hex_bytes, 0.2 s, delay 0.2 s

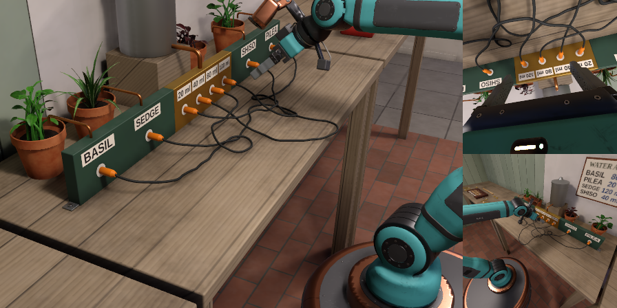R 92 487 1298, -63 70 32, -45 0 -89, 110. Camera 627, 1 49 87, 100 -1 0

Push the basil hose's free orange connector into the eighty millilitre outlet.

done
